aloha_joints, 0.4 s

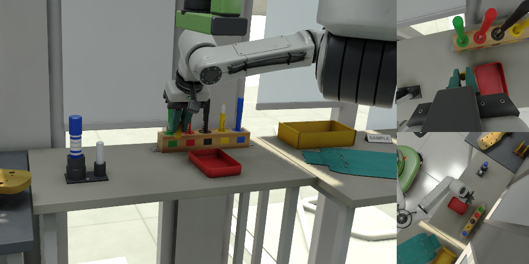R joints 53 92 -104 126 58 -75 87, 860 -1 97, 42 -5 -90, -14 -99 -1, 16. Torso joints 321. Camera -99 500 420, 83 -48 -30, -48 -87 7
[0.929, 1.601, -1.807, 2.204, 1.004, -1.315, 1.527, 0.17, 0.321]

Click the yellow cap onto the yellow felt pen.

[1.123, 1.691, -1.719, 2.174, 1.161, -1.232, 1.293, 0.00, 0.320]
